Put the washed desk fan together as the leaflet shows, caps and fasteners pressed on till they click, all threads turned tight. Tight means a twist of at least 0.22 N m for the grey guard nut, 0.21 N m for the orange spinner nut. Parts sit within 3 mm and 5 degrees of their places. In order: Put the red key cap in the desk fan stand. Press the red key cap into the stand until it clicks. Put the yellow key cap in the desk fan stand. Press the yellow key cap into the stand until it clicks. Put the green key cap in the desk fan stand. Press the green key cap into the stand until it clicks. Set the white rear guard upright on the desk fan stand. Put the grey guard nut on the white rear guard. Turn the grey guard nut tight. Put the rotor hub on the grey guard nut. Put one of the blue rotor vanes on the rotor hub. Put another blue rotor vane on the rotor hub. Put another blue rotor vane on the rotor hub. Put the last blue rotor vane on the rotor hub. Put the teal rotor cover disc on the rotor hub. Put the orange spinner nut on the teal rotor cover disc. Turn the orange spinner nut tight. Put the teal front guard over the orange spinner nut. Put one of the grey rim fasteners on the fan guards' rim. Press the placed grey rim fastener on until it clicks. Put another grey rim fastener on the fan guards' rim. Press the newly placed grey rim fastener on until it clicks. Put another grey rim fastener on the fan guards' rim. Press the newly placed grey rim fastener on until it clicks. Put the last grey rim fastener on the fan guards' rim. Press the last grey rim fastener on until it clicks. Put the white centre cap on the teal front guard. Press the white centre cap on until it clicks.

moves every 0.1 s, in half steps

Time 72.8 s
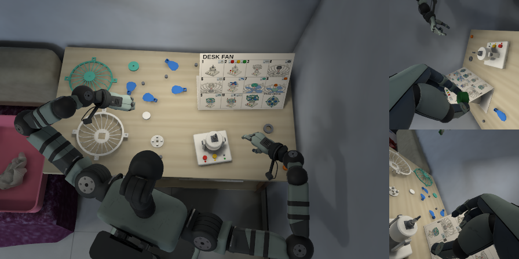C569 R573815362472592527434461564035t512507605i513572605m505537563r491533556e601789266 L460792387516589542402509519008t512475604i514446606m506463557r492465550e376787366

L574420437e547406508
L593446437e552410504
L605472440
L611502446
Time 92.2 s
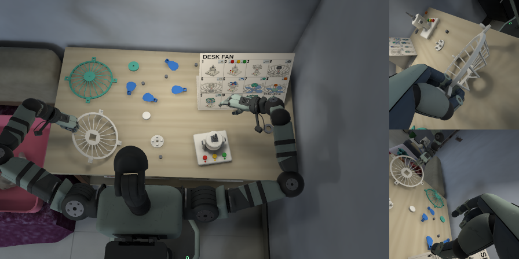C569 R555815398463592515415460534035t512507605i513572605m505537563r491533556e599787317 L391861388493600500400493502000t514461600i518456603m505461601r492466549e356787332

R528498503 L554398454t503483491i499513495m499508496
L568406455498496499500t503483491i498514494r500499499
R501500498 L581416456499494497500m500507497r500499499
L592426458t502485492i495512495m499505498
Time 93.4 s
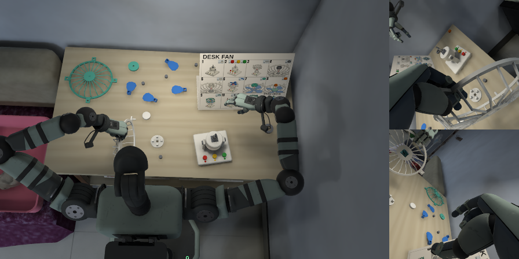C569 R558815399464592515414461534035t512507605i513572605m505537563r491533556e598786318 L449825368496600500400496492000t513456599i520461604m504469599r492464547e368767336

L625492488500496496500i495512494
L625496492500494496500e600464566
L624502497500494496500t504483490i495513493
L624506501500494496500
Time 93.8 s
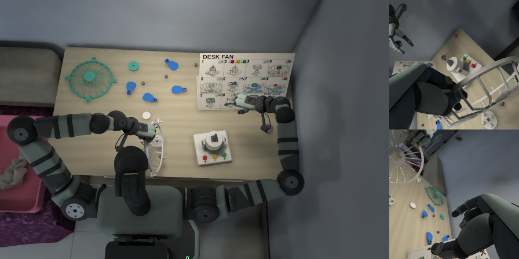C569 R559815399464592515414461534035t512507605i513572605m505537563r491533556e598786318 L478824366497600499401497488000t513456599i520461604m504469599r492464547e388758350

L622512507500494496500
L621518513
L615526524502496497500t504482489m499505497e615516543
L602532532502496497500
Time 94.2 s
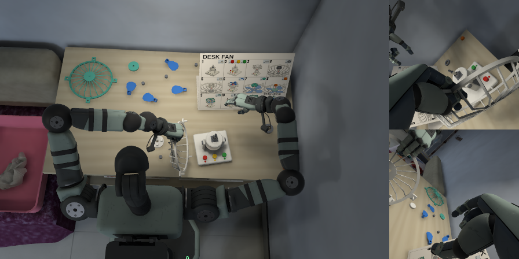C569 R559815399464592515414461534035t512507605i513572605m505537563r491533556e598786318 L504828369499600499401499485000t513456599i520461604m504469599r492464547e413757359

L574532536
L545526537502498497500i495514493
L523518531t505482489
L510512522
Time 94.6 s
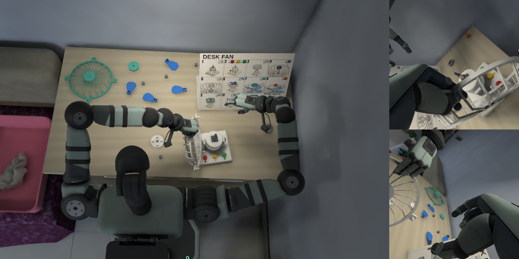C569 R559815399464592515414461534035t512507605i513572605m505537563r491533556e598786318 L516834376500600499401500484000t513456600i520461605m504469600r492464547e425762363

L503508514i495515492m499506497
L500504507
Lt505481488
L498500499i495515492
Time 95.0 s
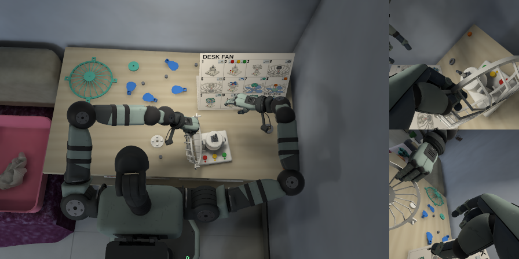C569 R559815399464592515414461534035t512507605i513572605m505537563r491533556e598786318 L517835379500600500401500483000t513456600i519461604m504469600r492464547e426763364

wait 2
Lm499506496
hold
R497498498 L497498498
R494498499 L494498499
Lt506480488
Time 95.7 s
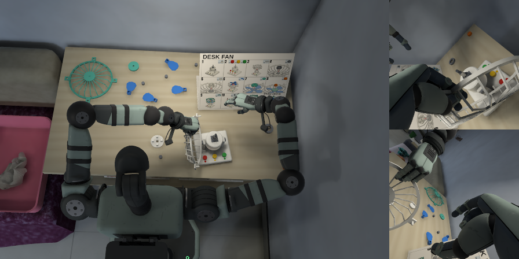C569 R558815399464592515414461534035t512507605i513572605m505537563r491533556e598786318 L516835379500600500401500483000t513456600i520461604m504469600r492464547e426763364

hold
hold
R515488491 L478488498499498497500
R534476483 L455480496500498496500t506480487i494516491
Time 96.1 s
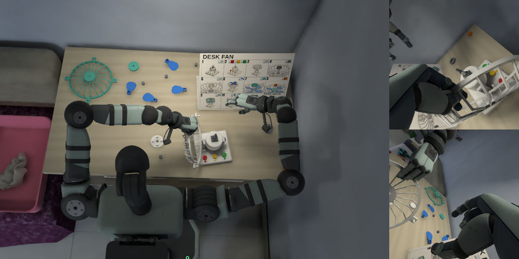C569 R561814399464592515414461534035t512507605i513572605m505537563r491533556e598786318 L514834379501600500402501483000t513456600i520461604m504469600r492464547e424763364

R540470480 L439474495
R538470481 L436472498501500494500
R539472482 L436468505502498482500
R538474484498500499500 L439466512502496473500
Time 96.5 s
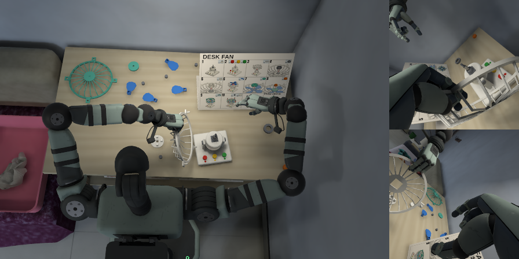C569 R570808395463592515415461534035t512507605i513572605m505537563r491533556e597782317 L501828379511599501402511482000t513456600i520461604m504469600r492464547e408761361

R529480487 L447468517503494469500
R520484491 L455470519503494469500e415542492
R512490491 L462472519503494469500
R509494494 L465472518504494467500
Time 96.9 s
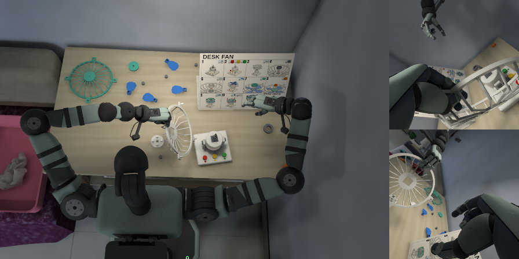C569 R574805393464592514414461534035t512507605i513572605m505537563r491533556e596777317 L493822384533594504408533478000t513456600i520461604m504469600r492464547e389769359

R503496495 L465472518504494467500
L465474518504494467500t507480487
L465474518504494467500
L466476517504496467500
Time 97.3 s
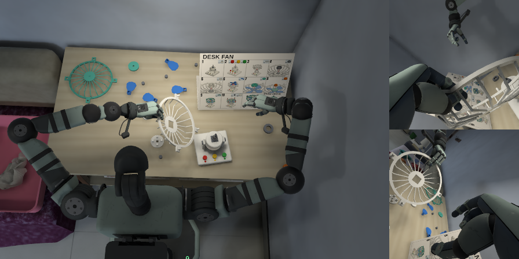C569 R574805393464592514414461534035t512507605i513572605m505537563r491533556e595776317 L487816388554584509420555475000t513456600i520461604m504469600r492464547e376779355

L478482512505496465500
L492492505505494465500
L509504496504494467500
L523512489504494467500
